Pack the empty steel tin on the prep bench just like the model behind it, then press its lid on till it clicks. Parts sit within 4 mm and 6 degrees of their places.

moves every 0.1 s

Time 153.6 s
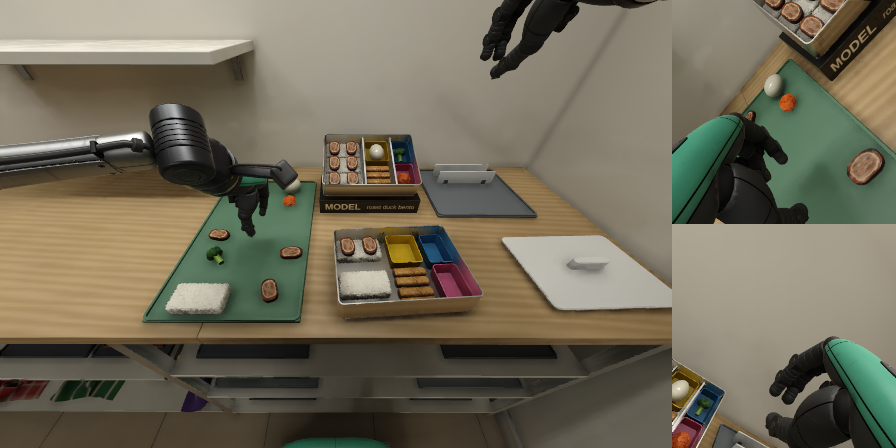C542 R554511342499582557498443582015t515532624i524562626m507562625r490540566l479540559e622514248 L457574333488599501489499401027t515482624i515423625m506457574r490460566l478461560e388524266 E500534

L443499524501506505500
L445500523501505505500e484507476
L451503520501504504500e488505480
L459506517501504503500e491505484
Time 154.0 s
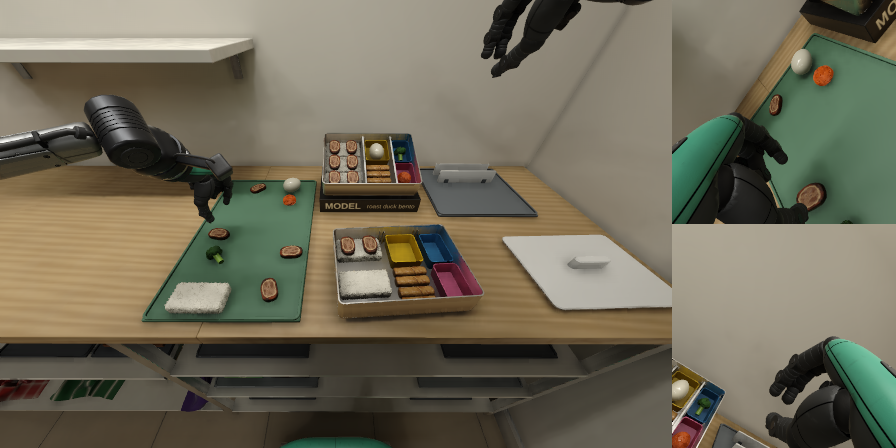C543 R554510341499582557498443582015t515532624i524562626m507562625r490540566l479540559e622513248 L436574342483598503482500402027t515482624i515423625m506457574r490460566l478461560e381527256 E500534

L471510512501503502500e494504489
L482513507501502502500
L492509502
L497503500500501501500
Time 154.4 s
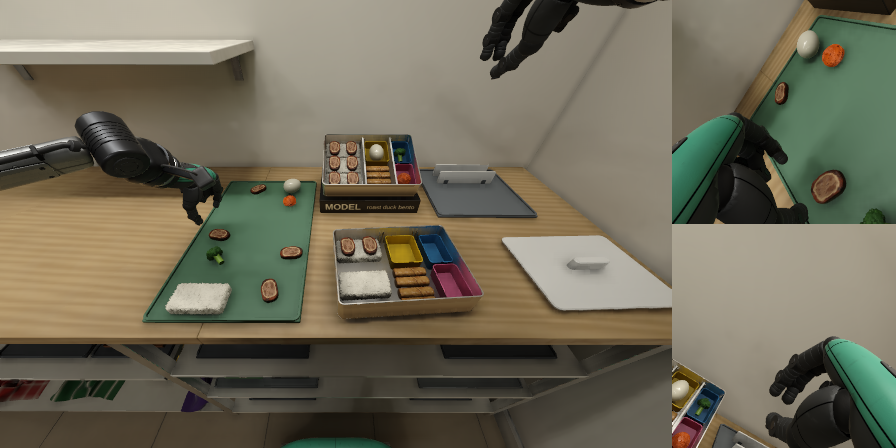C542 R554511342499582557498443582015t515532624i524562626m507562625r490540566l479540559e622513248 L429578344481598504480500402027t515482624i515423625m506457574r490460566l478461560e380529253 E500534

hold
L501499500
hold
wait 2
L501499500
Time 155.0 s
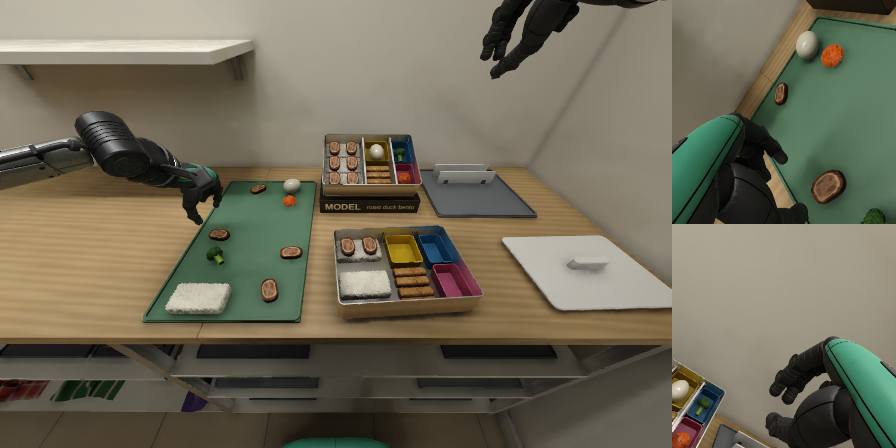C542 R554511342499582557498443582015t515532624i524562626m507562625r490540566l479540559e622513248 L429578344480598504479500402027t515482624i515423625m506457574r490460566l478461560e379529253 E500534

hold
hold
hold
L500510500
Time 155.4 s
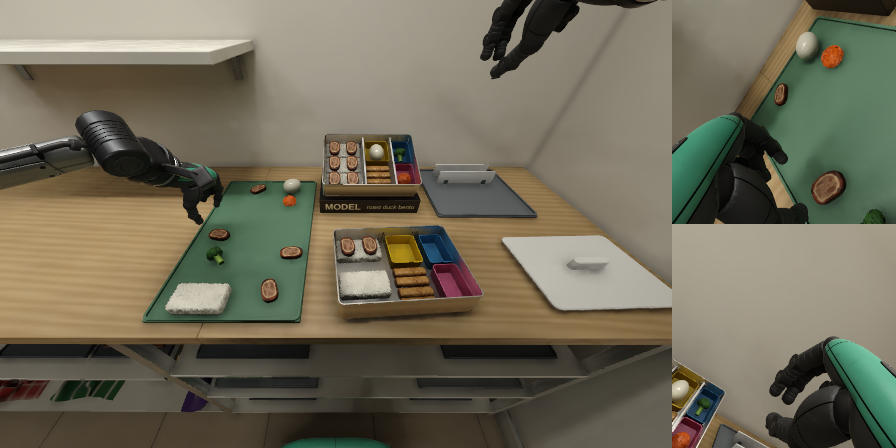C542 R554511342499582557498443582015t515532624i524562626m507562625r490540566l479540559e622513248 L429578344480598504479500402027t515482624i515423625m506457574r490460566l478461560e380529253 E500534

L500521500501500499500
L500532500
L500534500501500499500
L500529499
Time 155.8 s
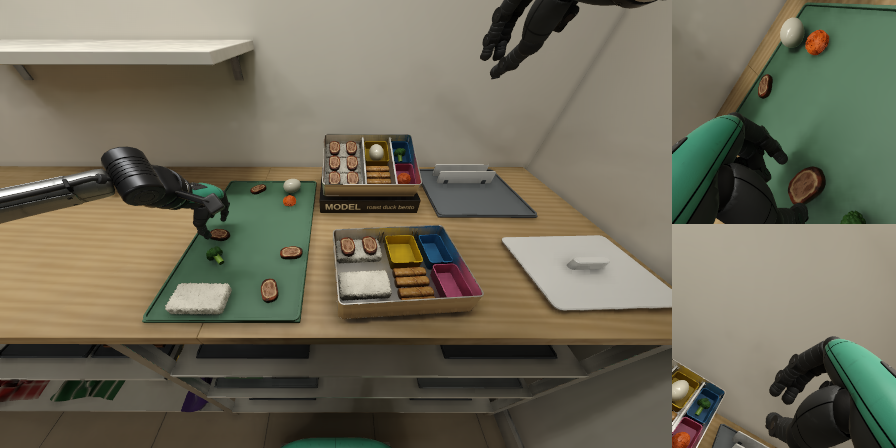C542 R554511342499582557498443582015t515532624i524562626m507562625r490540566l479540559e622513248 L429591345481598505479501402027t515482624i515423625m506457574r490460566l478461560e379532253 E500534

L499520499
L499510500
L500503500
hold
hold
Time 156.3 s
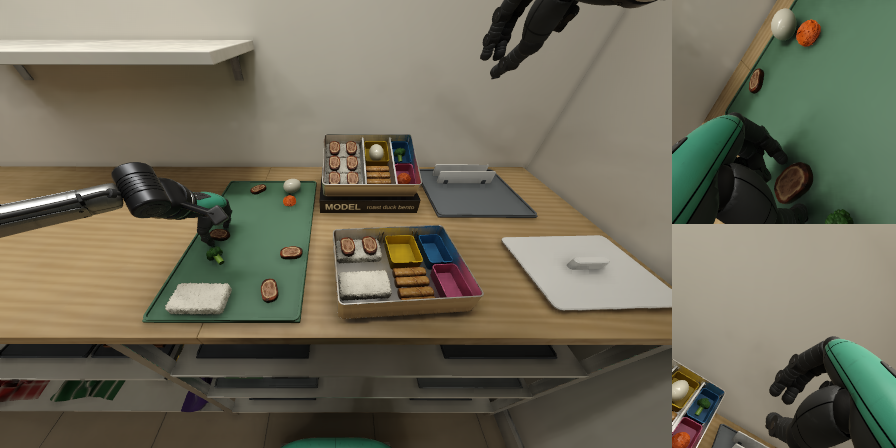C542 R554511342499582557498443582015t515532624i524562626m507562625r490540566l479540559e622513248 L429595345481598505479501402028t515483624i515423625m506457574r490460566l478461560e379534253 E500534

L500501500
Lt501497500i500502500
Lt501495500i500504500
Li500504500
Li500504500
Li500504500
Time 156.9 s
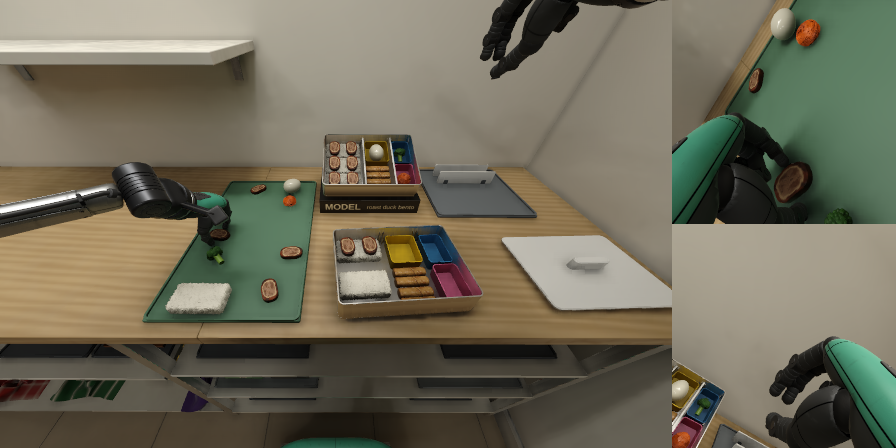C542 R554511342499582557498443582015t515532624i524562626m507562625r490540566l479540559e622514248 L429595345481598505479501402024t515481624i515427625m506457574r490460566l478461560e379534254 E500534

Lt500495500i499504500
Li499504500
Li500504500
Lt501494500i500505500
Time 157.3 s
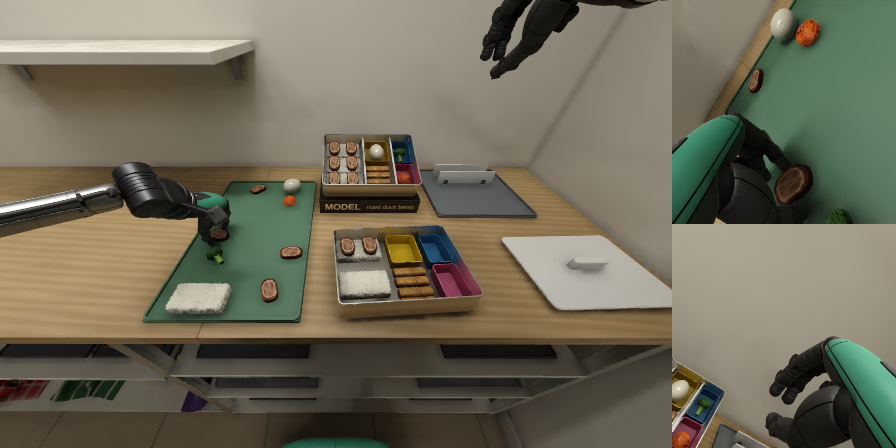C542 R554511342499582557498443582015t515532624i524562626m507562625r490540566l479540559e622514248 L429595344481598505479501402021t514480624i515432625m506457574r490460566l478461560e379534254 E500534

Li500505500
Lt501494500i500505500
Lt501493500i501505500
Lt501495499i500502499
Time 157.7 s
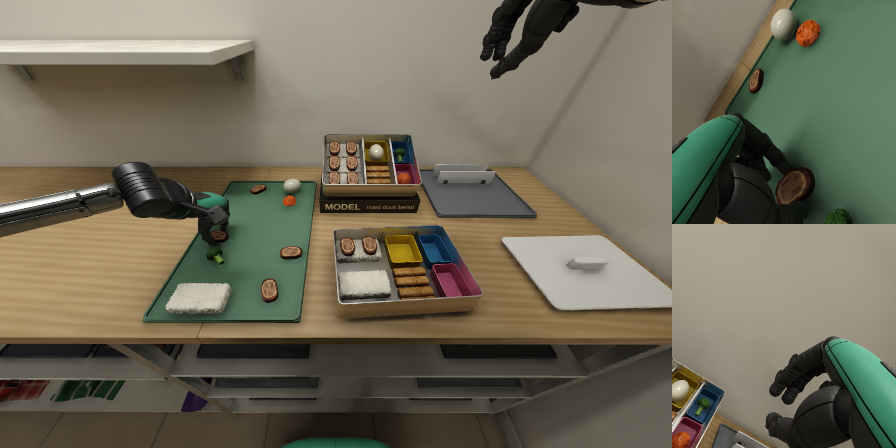C542 R554511342499582557498443582015t515532624i524562626m507562625r490540566l479540559e622514248 L429595345481598505479501402018t514480625i515436626m506457574r490460566l478461560e379534254 E500534

Lm500500498r500500499l500500499
Lr500500498l501500498
Lm500500498
Lm500500498
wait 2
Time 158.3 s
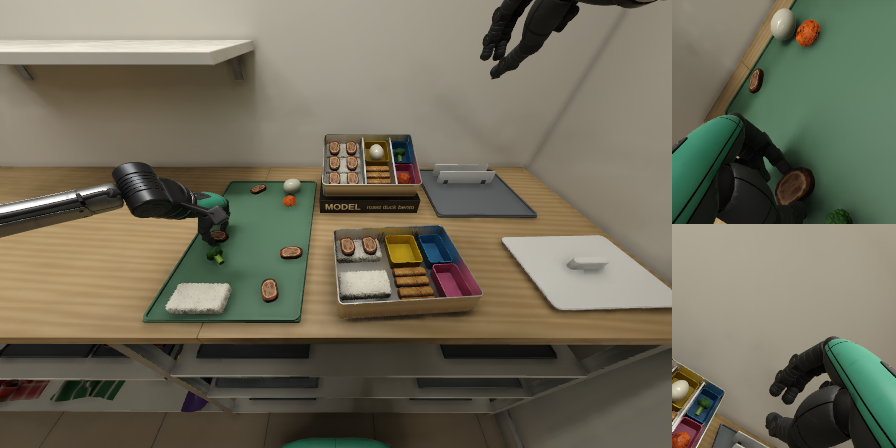C542 R554511342499582557498443582015t515532624i524562626m507562625r490540566l479540559e622514248 L429595345481598505479501402019t514480625i515436625m506456571r490460564l479461558e379534254 E500534

L500495501
L500488501
L500478501
L500472500
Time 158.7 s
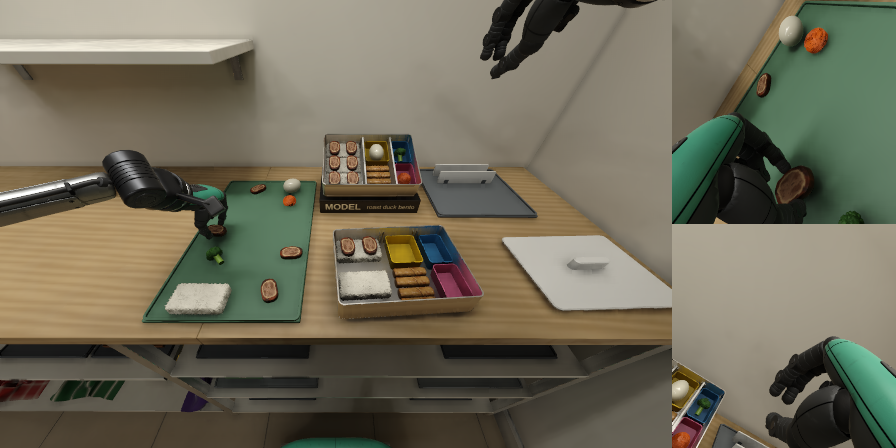C543 R554511342499582557498443582015t515532624i524562626m507562625r490540566l479540559e622513248 L429589345481598505479501402017t515478624i515435625m506456571r490460564l479461558e379533253 E500534

L500470500
L501473499499500500500e501491501
L508477497499504500500e502490502
L519481493500509500500
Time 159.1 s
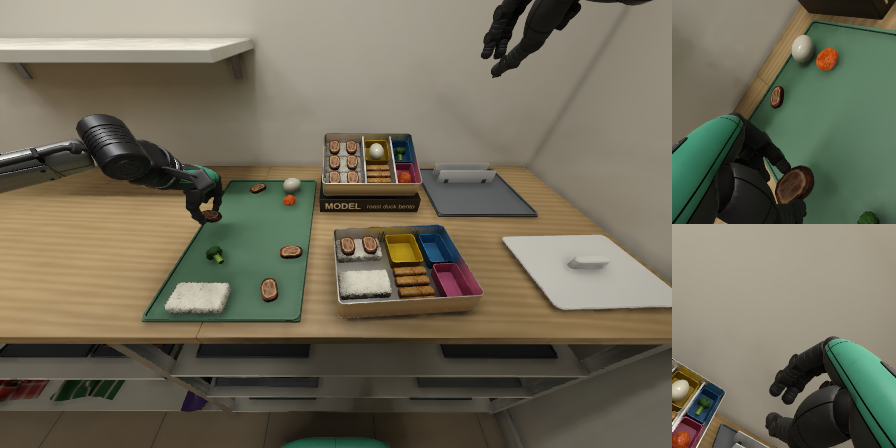C543 R554510342499582557498443582015t515532624i524562626m507562625r490540566l479540559e622514248 L431578344482598505476501403017t515478624i515435625m506456571r490460564l479461558e379529252 E500534

L533486487500514501500
L545492481500517501500
L555496478500520500500
L560499477500523500500e510493517
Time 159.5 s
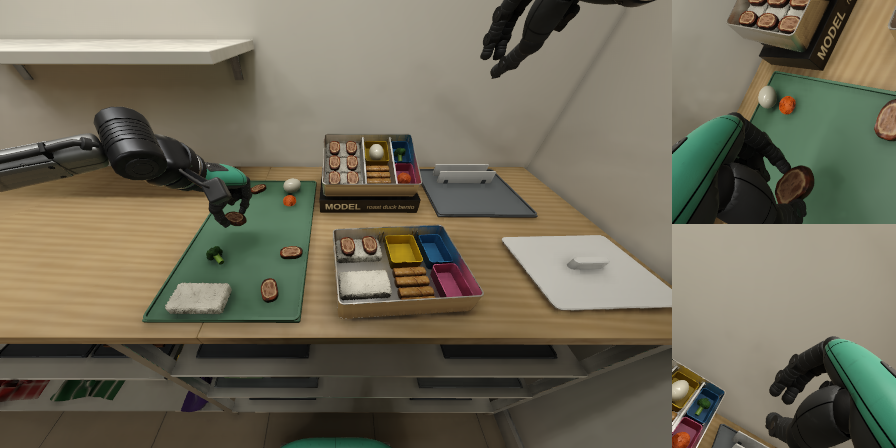C542 R554511342499582557498443582015t515532624i524562626m507562625r490540566l479540559e622513248 L451575337483598510452501412017t515478624i515435625m506456571r490460564l479461558e381528256 E500534

L562499476499524500500
L562499475499523500500
L562500475500523499500
L562500475500524499500e522494527
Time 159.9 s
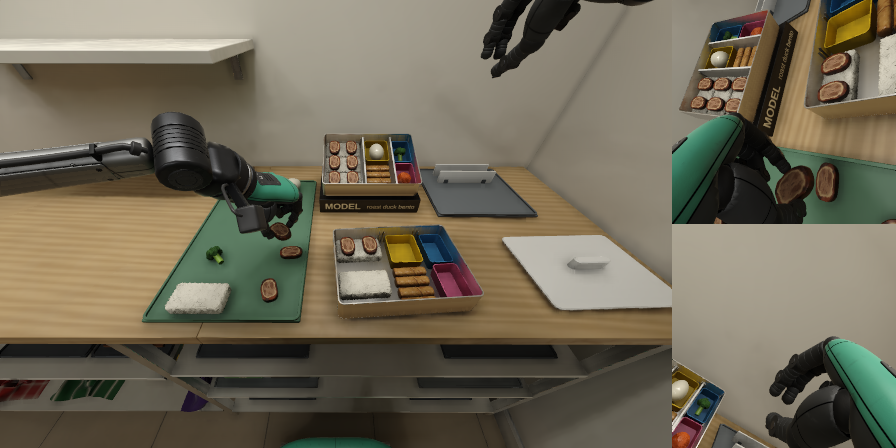C543 R554511342499582557498443582015t515532624i524562626m507562625r490540566l479540559e622513248 L477575327487598515425500433017t515478624i515435625m506456571r490460564l479461558e388525266 E500534

L562500475500524499500e527493529
L562499475500523500500e530493530
L561500476500523500500e534495530
L560500477500523499500
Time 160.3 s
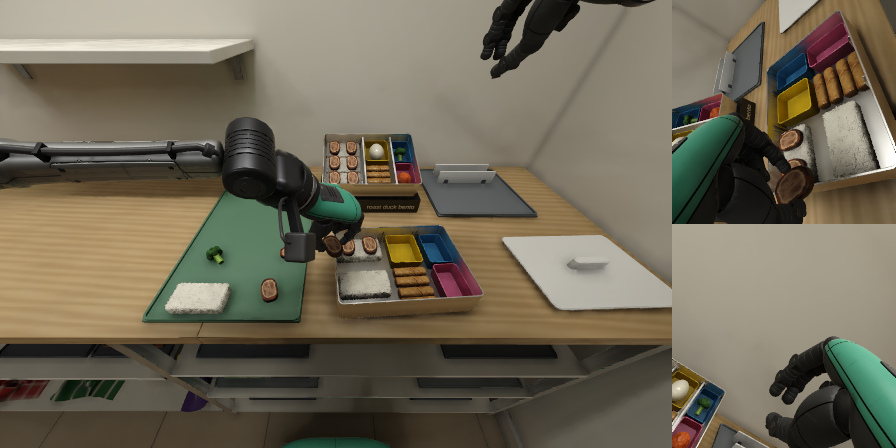C543 R554511342499582557498443582015t515532624i524562626m507562625r490540566l479540559e622513248 L503575318492598519408500462017t515478624i515435625m506456571r490460564l479461558e400522278 E500534

L553503479499520499500
L545507482499517499500t499497500r500500499l500500499
L532510488500513499500
L520512492500510499500
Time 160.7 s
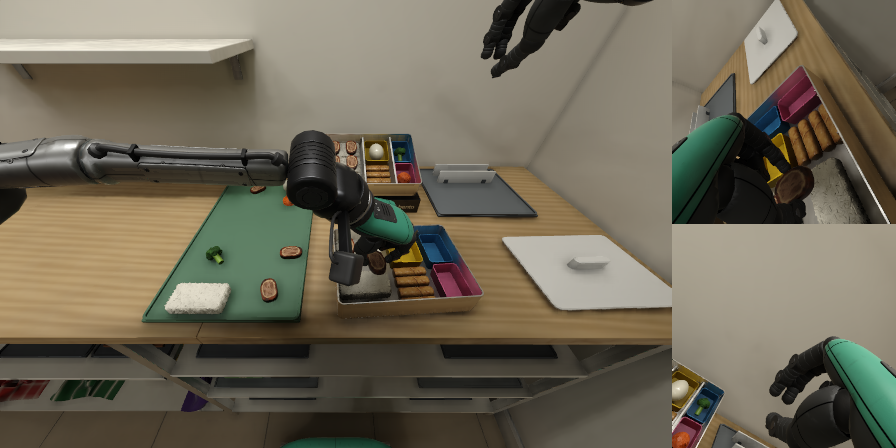C543 R554511342499582557498443582015t515532624i524562626m507562625r490540566l479540559e622513248 L520578311497598519401500484017t514478625i515435625m506456571r490460563l479461557e413524287 E500534

L509509497
L502504499500502500500
hold
hold
L500499500500500499500
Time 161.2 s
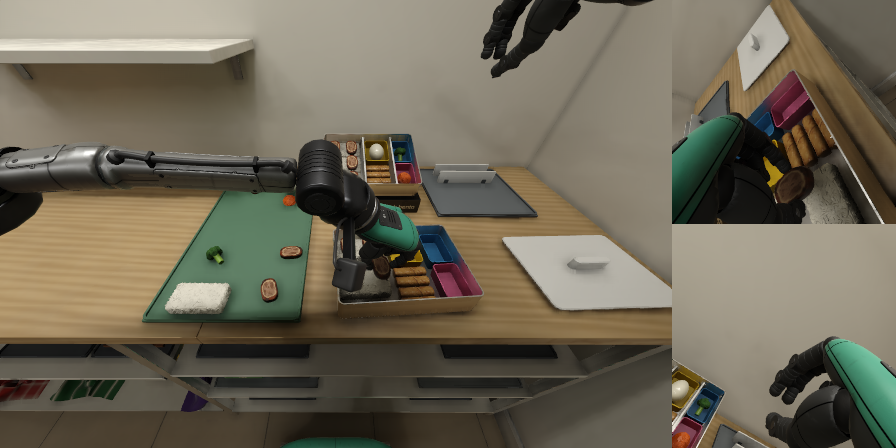C543 R554511342499582557498443582015t515532624i524562626m507562625r490540566l479540559e622513248 L521580311498598519401500487017t514478625i515435625m506456571r490460563l479461557e415525288 E500534

hold
L500502499
L499506499500500499500e498499499
L499511499e500503500
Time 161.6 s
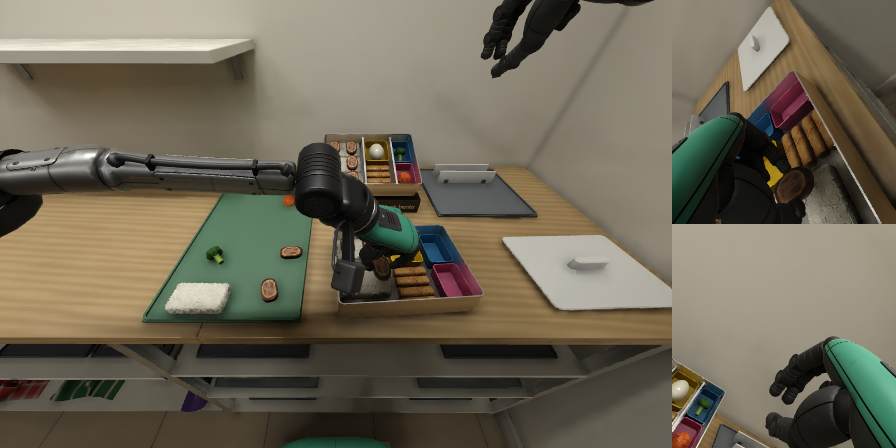C543 R554511342499582557498443582015t515532624i524562626m507562625r490540566l479540559e622513248 L521581311499598519401501487017t514478625i515435625m506456571r490460563l479461557e415526288 E500534

L500517500e500507501
L500519499500501500500
L500516500
L500510500t500499500i500501500
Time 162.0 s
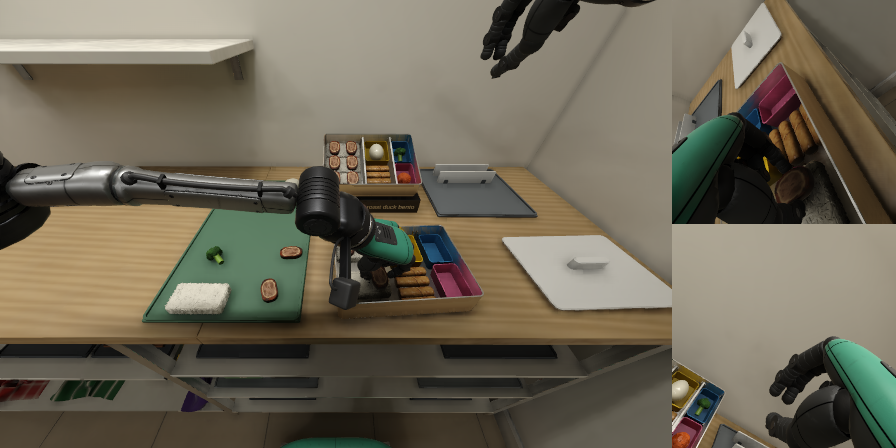C543 R554511342499582557498443582015t515532624i524562626m507562625r490540566l479540559e622513248 L521588311499598519401502488017t514478625i515435625m506456571r490460563l479461557e415529288 E500534

Lt500499500i500501500
Lt500501500i500499500
Lt500502500i500498500
Lt500503500i500497500
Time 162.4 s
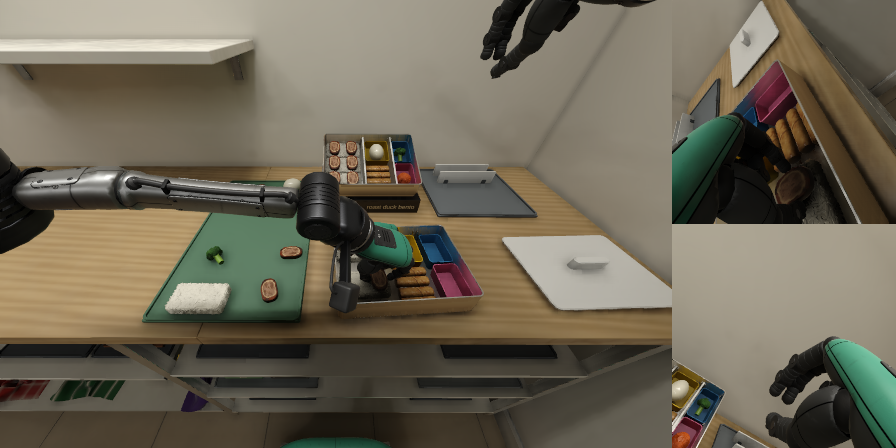C542 R554511342499582557498443582015t515532624i524562626m507562625r490540566l479540559e622513248 L521589311499598519401502488019t514479625i515434625m506456571r490460563l479461557e415529289 E500534

Lt500504500i500494500m500500501
Lt501502500i500493500m500500502r500500502l500500501
Lt501500500l500500502
Lm500500502
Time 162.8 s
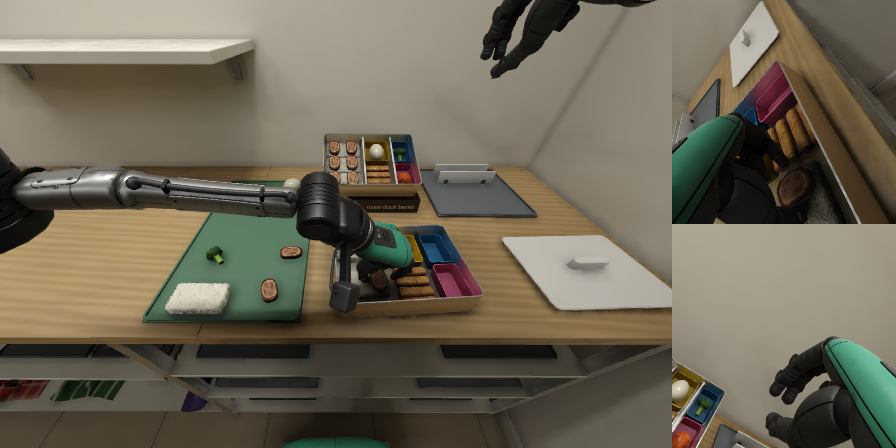C542 R554511342499582557498443582015t515532624i524562626m507562625r490540566l479540559e622513248 L521589311499598519401502488025t514482625i515427625m506456573r490460565l479461558e415529289 E500534

Lr500500501
Lr500500501l500500501
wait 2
L499492500
L499484500500499501500
L500476500
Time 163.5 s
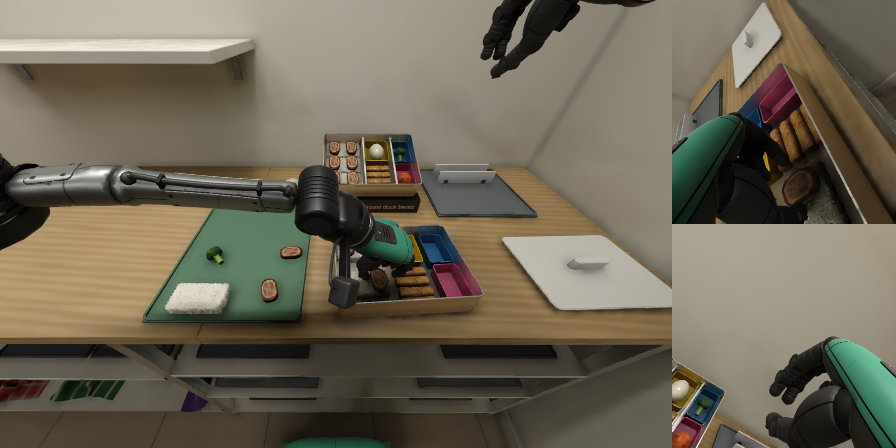C543 R554511342499582557498443582015t515532624i524562626m507562625r490540566l479540559e622513248 L521586311499598519401501487025t514481625i515426625m506457574r490460566l478461560e415528288 E500534

L499473500t501502500i500497500
L493477507501498501500t501507500i500492500
L485485515501496501500t500510500i500489500
L477492524502494501500e486495492
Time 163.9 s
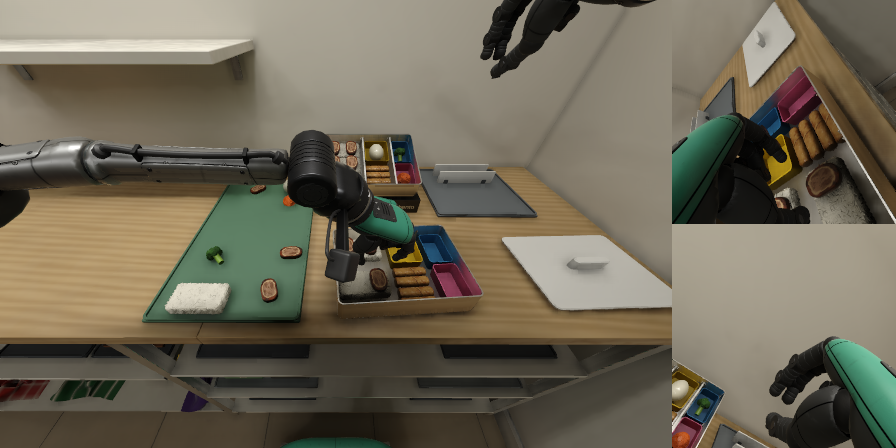C542 R554511342499582557498443582015t515532624i524562626m507562625r490540566l479540559e622513248 L518577314497598520401500484034t515487625i515419625m506457574r490460566l478461560e413524287 E500534

L470496531502493500500e481497489
L463498538503491500500
L459499543503490501500
L458501544503489501500
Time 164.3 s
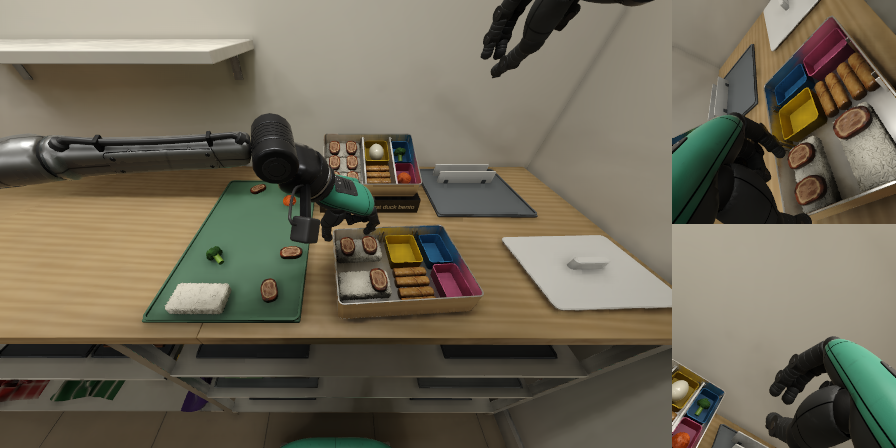C542 R554511342499582557498443582015t515532624i524562626m507562625r490540566l479540559e622513248 L503576328494597523404501473040t515491625i515415625m506457574r490460566l478461560e405524282 E500534

L458500544503489501500
L458499544503489502500
L458499544503490502500e491500493
L458500544503490502500e494500495
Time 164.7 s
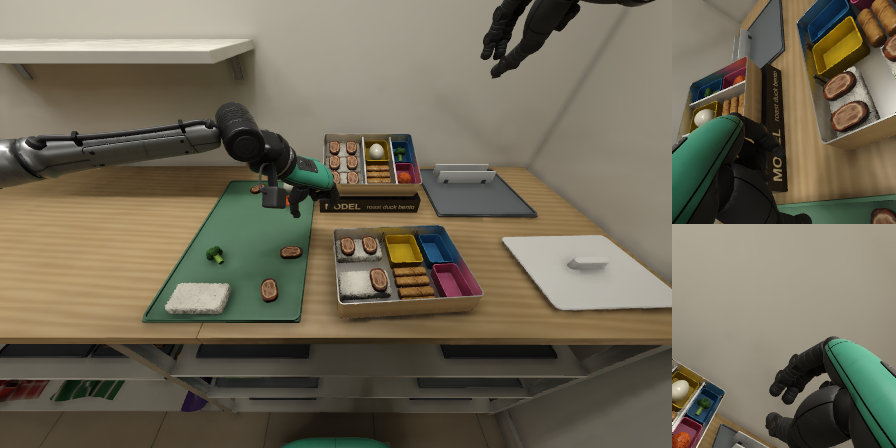C543 R554511342499582557498443582015t515532624i524562626m507562625r490540566l479540559e622513248 L486576346489596525409500458041t515491625i515415625m506457574r490460566l478461560e400526278 E500534

L457500545504489501500e496501497
L458499545504489501500
L458500544503489502500
L458499544503490502500
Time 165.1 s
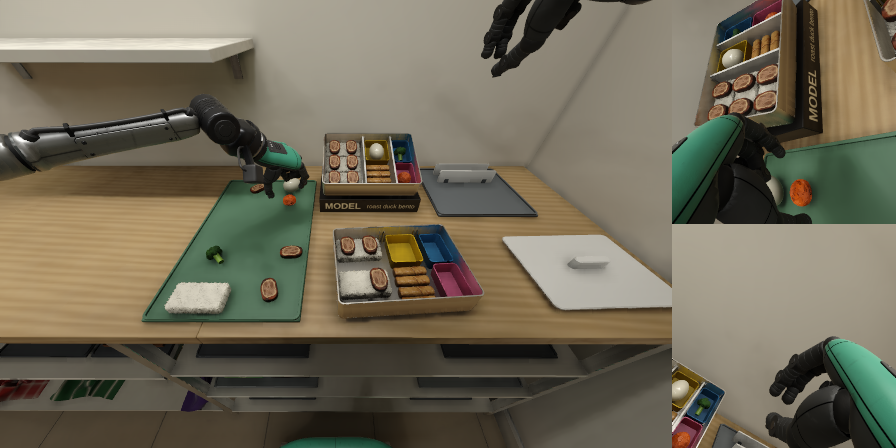C543 R554510341499582557498443582015t515532624i524562626m507562625r490540566l479540559e622513248 L467575364483595527417501445041t515491625i515415625m506457574r490460566l478461560e399527278 E500534

L458500544503490502500
L459500544503490502500
L461500542503490503500e514501511
L465501538503491503500e515500511
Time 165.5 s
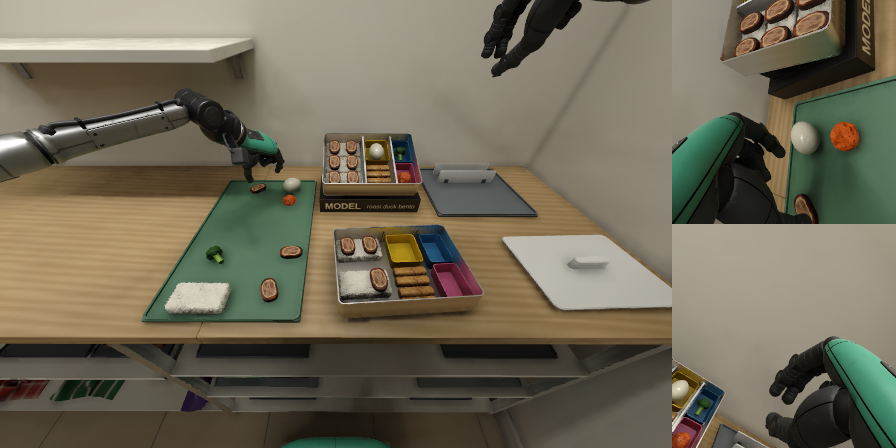C543 R554510341499582557498443582015t515532624i524562626m507562625r490540566l479540559e622513248 L450576382477593527425500434041t515491625i515415625m506457574r490460566l478461560e403529281 E500534

L471502532503492502500e515502511
L478505524502494501500
L485505516502496501500
L492505508501498501500
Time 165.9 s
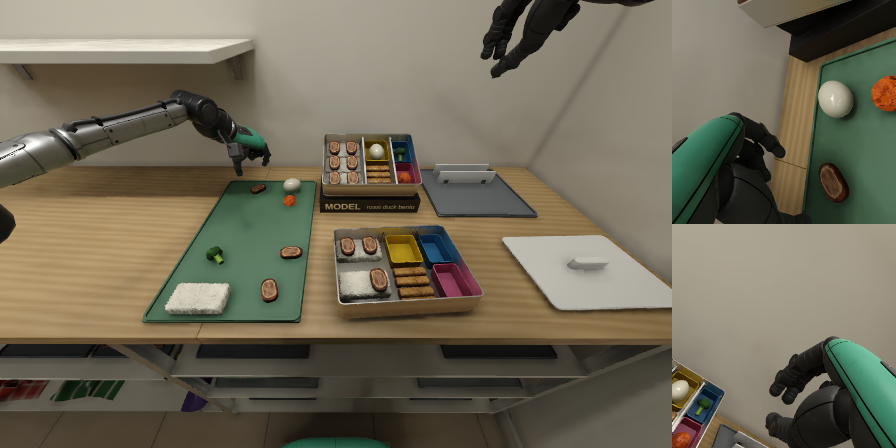C543 R554511342499582557498443582015t515532624i524562626m507562625r490540566l479540559e622513248 L439578393472592527431501427041t515491625i515415625m506457574r490460566l478461560e408530285 E500534

hold
hold
hold
L502506500501499499500
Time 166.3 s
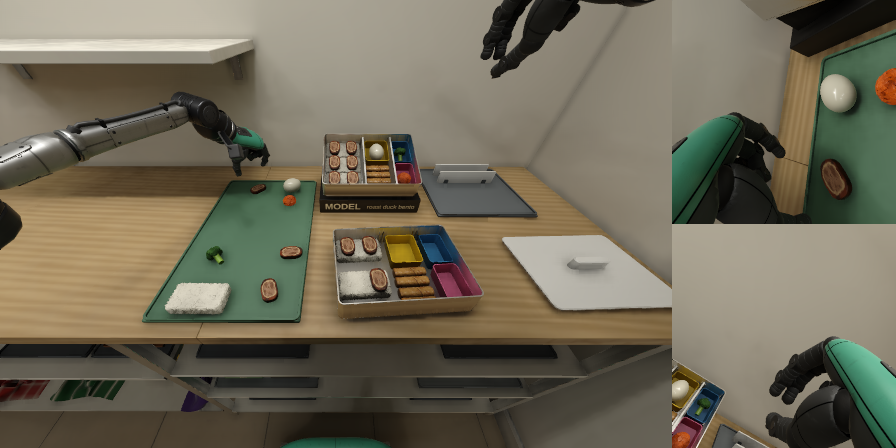C543 R554511342499582557498443582015t515532624i524562626m507562625r490540566l479540559e622513248 L439578393472592527432501427041t515491625i515415625m506457574r490460566l478461560e408531285 E500534

L504514500
L503521500501500499500
L501524500
L500525500
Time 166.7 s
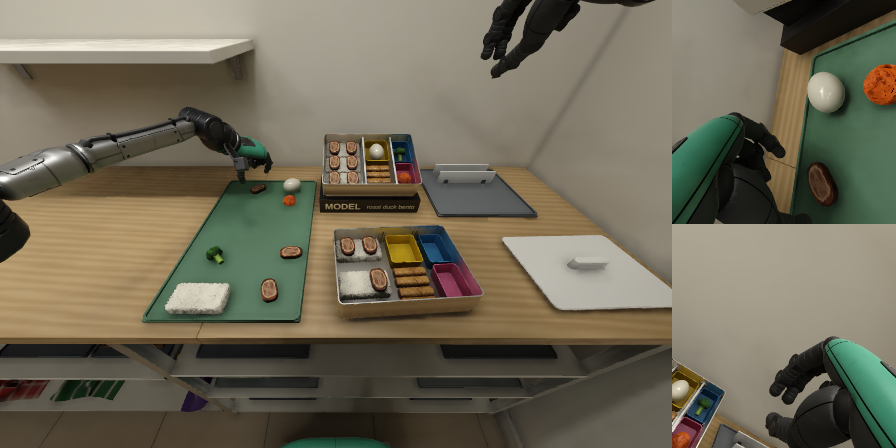C543 R554511342499582557498443582015t515532624i524562626m507562625r490540566l479540559e622513248 L440586394473592528432502426041t515491625i515415625m506457574r490460566l478461560e408534285 E500534

L500525500
L500519500
L500513500
L500507500
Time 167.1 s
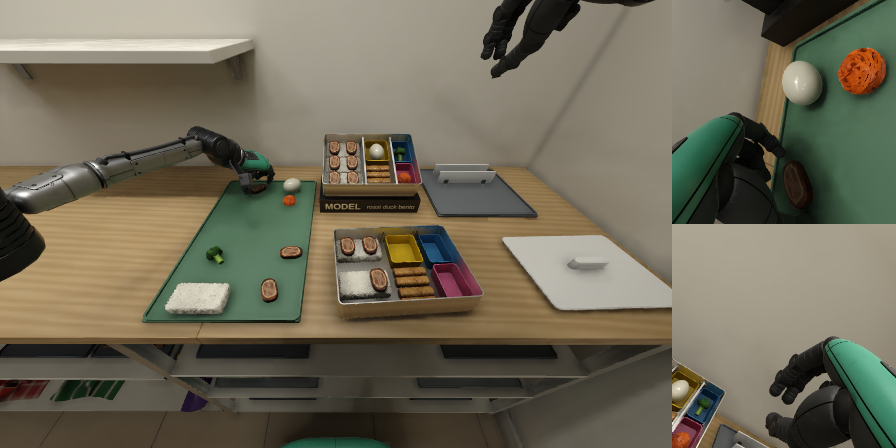C543 R554511342499582557498443582015t515532624i524562626m507562625r490540566l479540559e622513248 L440594394473592528432502426041t515491625i515415625m506457574r490460566l478461560e409538285 E500534

Le501497501
Lt501500500
L499501500
Lt502500500
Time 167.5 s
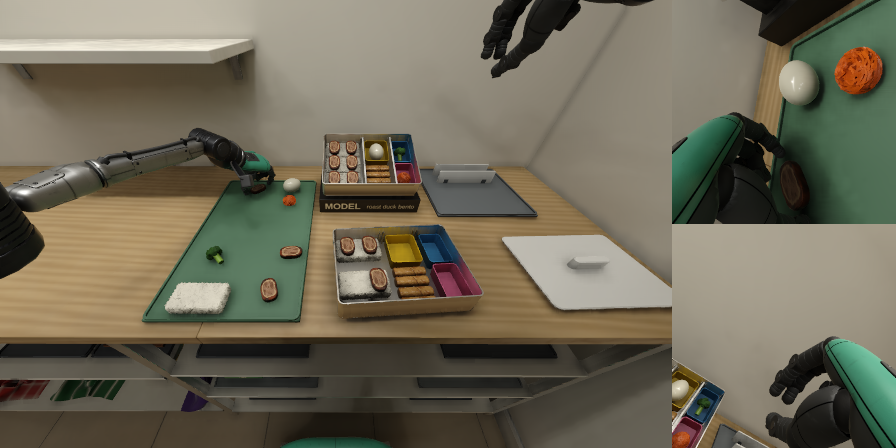C543 R554511342499582557498443582015t515532624i524562626m507562625r490540566l479540559e622513248 L440594394472592528432502426041t514492625i515415625m506457574r490460566l478461560e409537286 E500534

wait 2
L500500500t502499500i500503500
Lt501497500i500505500
Lt501496500i500505500
Li500505500
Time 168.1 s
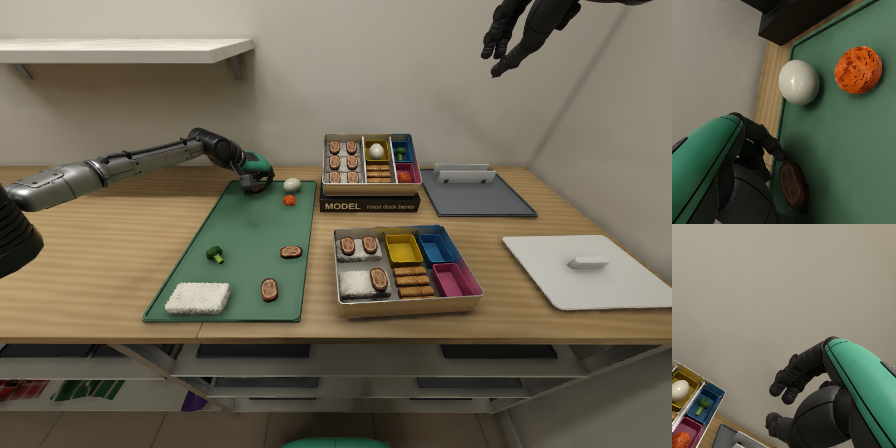C543 R554510342499582557498443582015t515532624i524562626m507562625r490540566l479540559e622513248 L440594394472592528432502426038t514491624i515419625m506457574r490460566l478461560e409537286 E500534

Li500505500
Lt501496500i500505500
Lt501496500i500505500
Lt501496500i500505500
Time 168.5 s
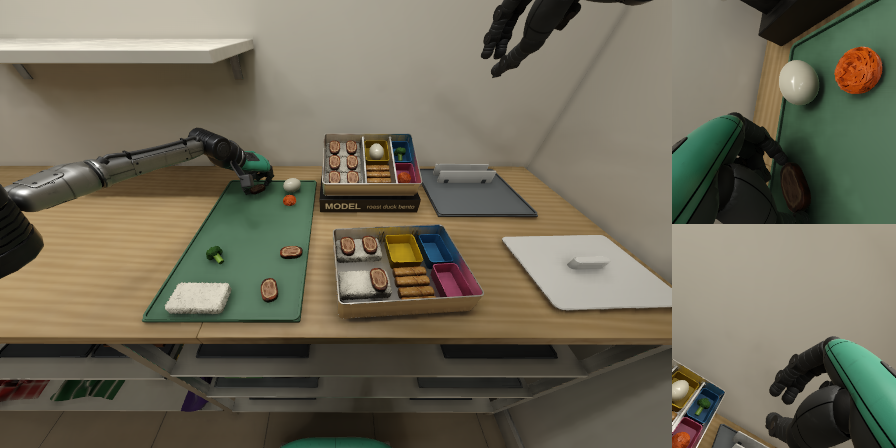C543 R554510342499582557498443582015t515532624i524562626m507562625r490540566l479540559e622513248 L440594394472592528432502426032t514488624i515426625m506457574r490460566l478461560e409537286 E500534

Lt501495500i500505500
Lt501499500i500501500
Lt501498500i500501500m500500499r500500499l501500499
Lm500500498
Lt501496500i500503500r500499498l500500498
hold
Lm500500499
L500499500
L500494500r500500499
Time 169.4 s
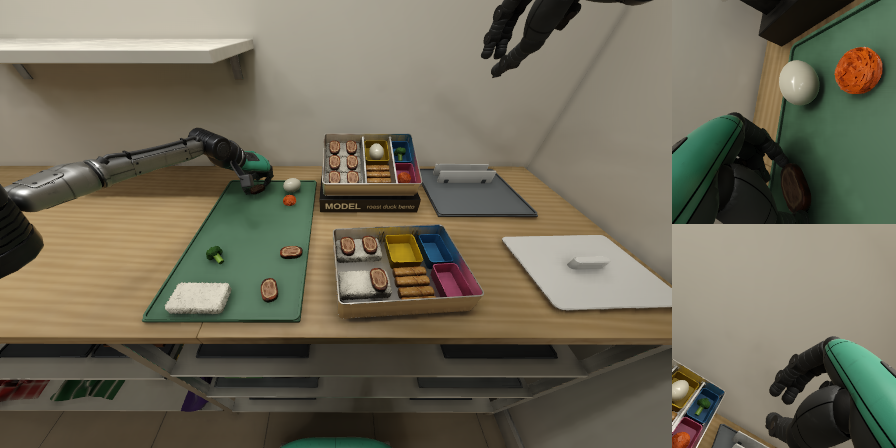C543 R554510342499582557498443582015t515532624i524562626m507562625r490540566l479540559e622513248 L440594394472592528432502426031t514488624i515427626m507456572r490459564l478461558e409537286 E500534

L500487500
L500477500500499501500
L500472500
L500471500499499501500
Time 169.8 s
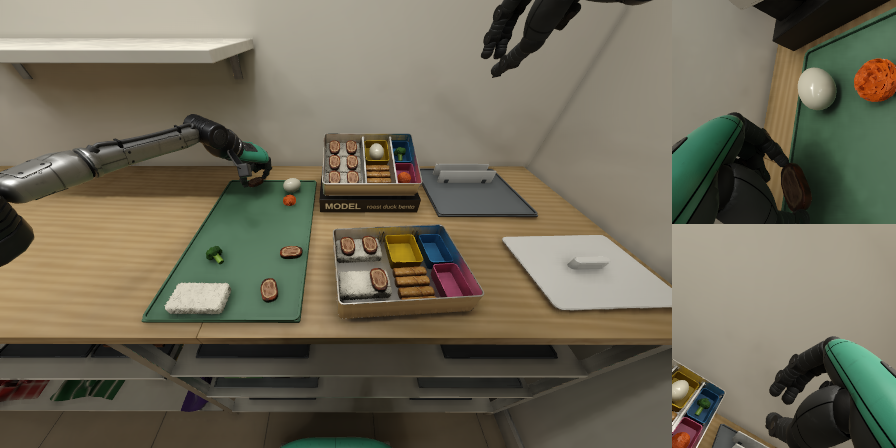C543 R554510342499582557498443582015t515532624i524562626m507562625r490540566l479540559e622513248 L440586394472592528433502426031t514487625i515427626m507456572r490459563l478461558e409534285 E500534

L501473499
L506476494499497501500
L512480486500495501500
L522486474500492500500e490482492
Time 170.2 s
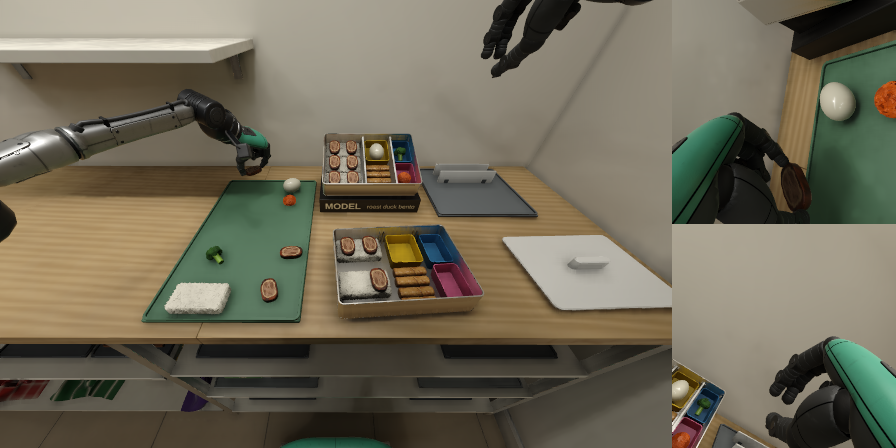C543 R554511342499582557498443582015t515532624i524562626m507562625r490540566l479540559e622513248 L442577391470592526436500423031t514487625i515427626m507456572r490459563l478461558e408529284 E500534

L530491464500490500500
L536496456500488500500
L539499451500487500500
L541500449500487500500e501488498
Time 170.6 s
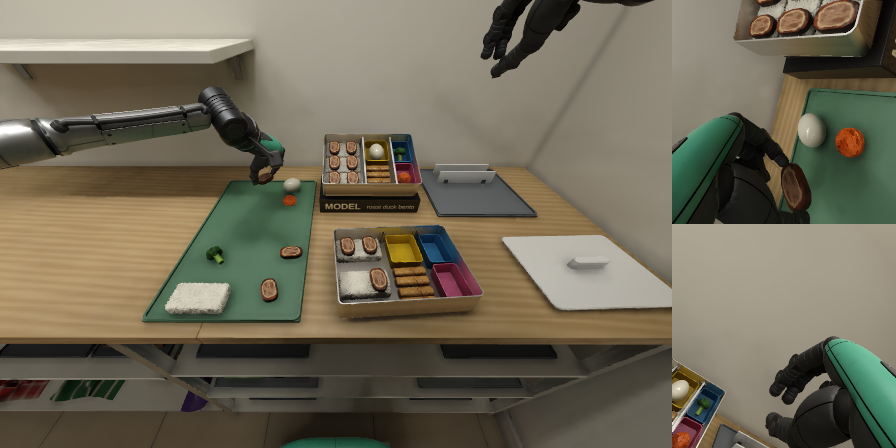C543 R554511342499582557498443582015t515532624i524562626m507562625r490540566l479540559e622513248 L456574374466592521449501414031t514487625i515427626m507456572r490459563l478461558e404523281 E500534

L542500449499487500500e509487503
L542500450499486500500e515488507
L542500450499486500500e522490511
L542501450499486500500e526492513
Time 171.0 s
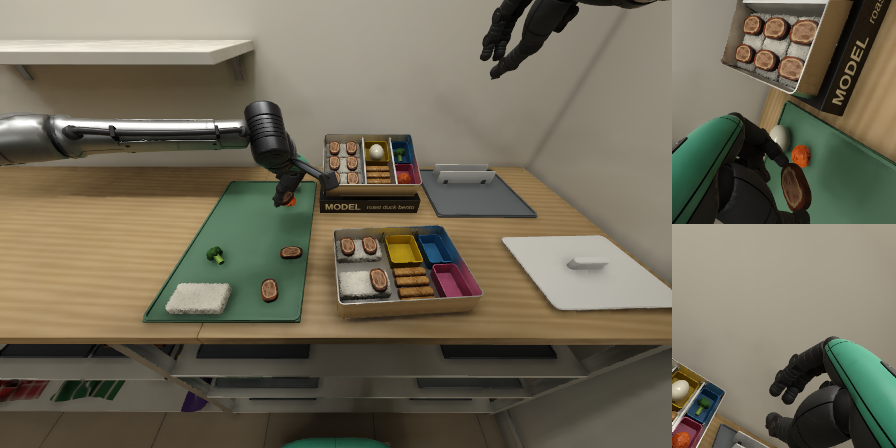C542 R554511342499582557498443582015t515532624i524562626m507562625r490540566l479540559e622514248 L473575354462592514466501406031t514487625i515427626m507456572r490459563l478461557e409518283 E500534

L542500449499486500500e532490514
L542501449499486500500e538491515
L543499449499486500500e543494515
L542501450499486500500e547497514
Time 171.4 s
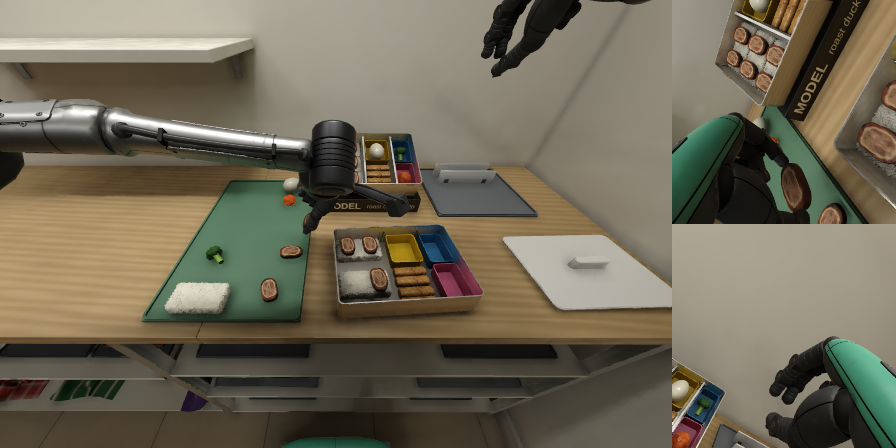C543 R554510341499582557498443582015t515532624i524562626m507562625r490540566l479540559e622513248 L490574333460592507485501401031t514487625i515427626m507456571r490459563l478461557e423514289 E500534

L541501451499487500500e549497511
L536504456499488500500e545499508
L530507463499490500500e542497504
L521512474499492500500e534495499
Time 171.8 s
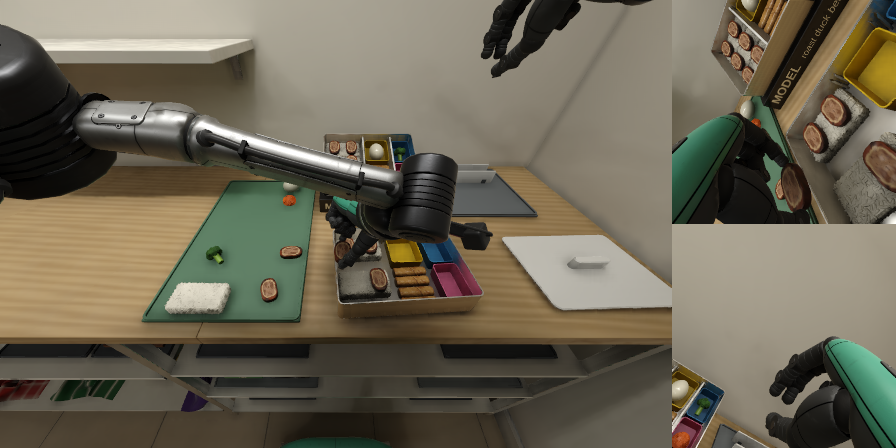C543 R554511342499582557498443582015t515532624i524562626m507562625r490540566l479540559e622513248 L505576315460592500502501400031t514487625i515427626m507456571r490459563l478461557e441514292 E500534

L514512484499494500500e523495499
L506509492e511500500
Le503502501
hold
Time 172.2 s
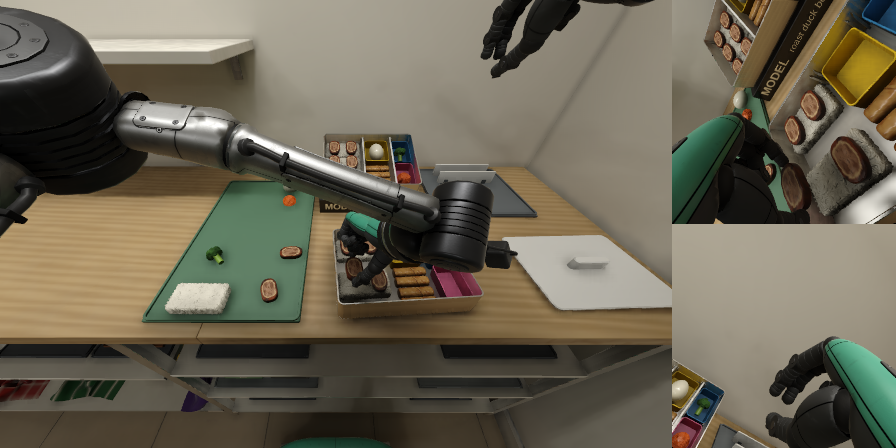C542 R554511342499582557498443582015t515532624i524562626m507562625r490540566l479540559e622513248 L509580310460591497507500400031t514487625i515427626m507456571r490459563l478461557e448513292 E500534

hold
hold
hold
L500504500
L499509499501501499500
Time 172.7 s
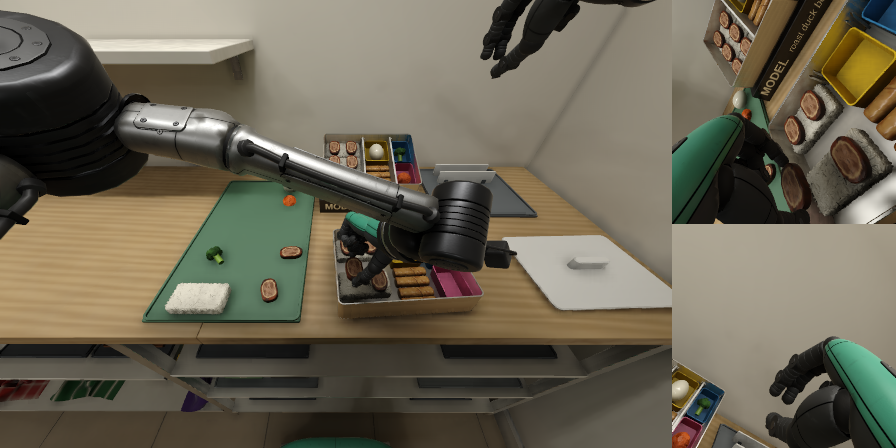C542 R554511342499582557498443582015t515532624i524562626m507562625r490540566l479540559e622513248 L509580311460592497507500400031t514487625i515427626m507456571r490459563l478461557e448514292 E500534

L499516499
L500520500
L501519500
L500514500t500498500
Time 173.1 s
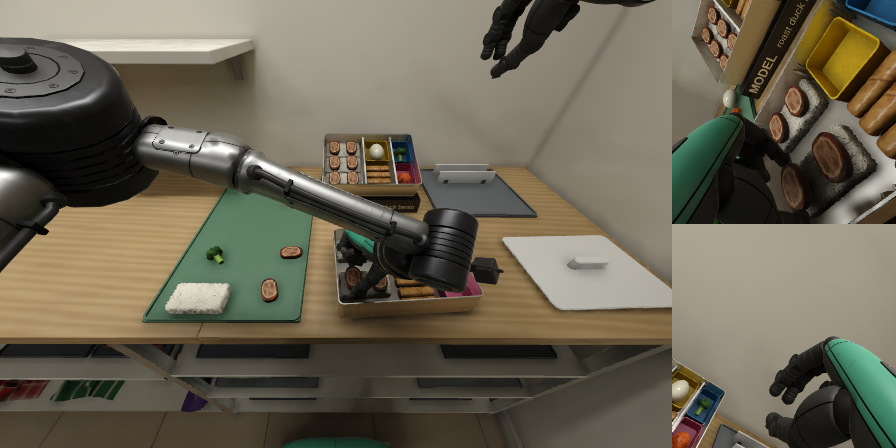C543 R554511342499582557498443582015t515532624i524562626m507562625r490540566l479540559e622513248 L509588311460592498506501400031t514487625i515427626m507456571r490459563l478461557e449517293 E500534

L500507500501500500500t500499500i500501500
Lt500501500i500499500
Li500498500
Lt500502500i500498500
Lt500503500i500497500
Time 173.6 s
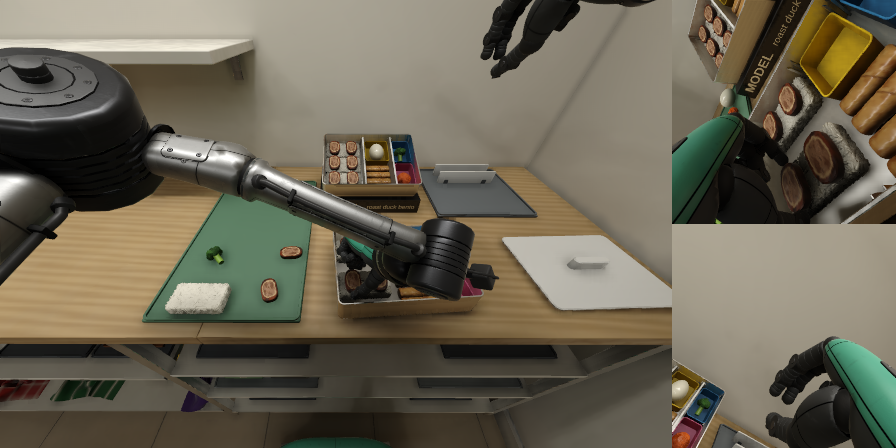C542 R554511342499582557498443582015t515532624i524562626m507562625r490540566l479540559e622513248 L509590311460592499506501400033t514488625i515425626m507456571r490459563l478461557e449518293 E500534

Lt500506500i500493500m500500501r500500501
Lt500504500i500492500m500500502r500500502l500500501
Lt501501500l500500502
Lt501497500
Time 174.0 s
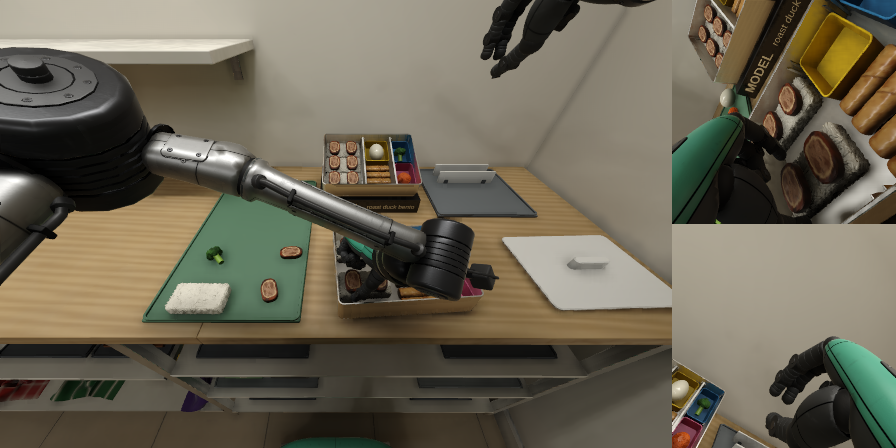C542 R554511342499582557498443582015t515532624i524562626m507562625r490540566l479540559e622513248 L509590311460592499506501400041t514493625i515417626m507457573r490459565l478461558e449518293 E500534

Lm500500501r500500501
hold
Ll501500500
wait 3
L500491500
L500482500499500500500
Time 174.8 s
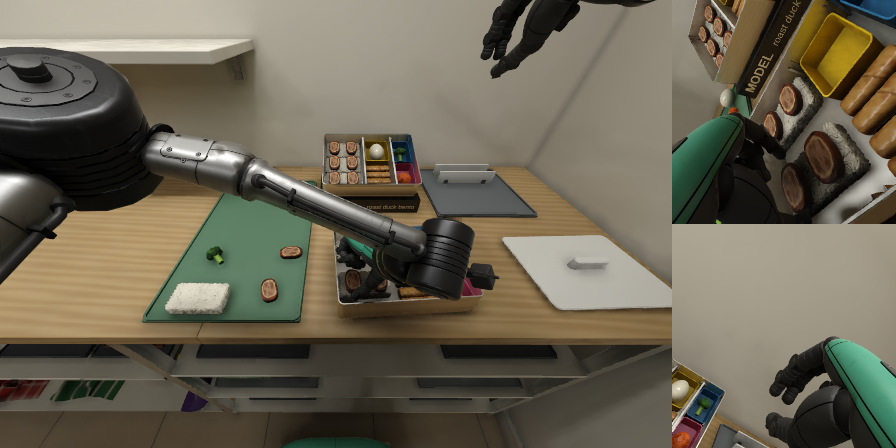C543 R554511342499582557498443582015t515532624i524562626m507562625r490540566l479540559e622513248 L509589311460592499506501400039t515490625i515416626m506457574r490459566l479461559e449518293 E500534

L499473500e496485496
L499471500499500500500t500498500i500501500
L500479500499504499500t500493500i500506500
L501491501499509497500t500489500i500510500
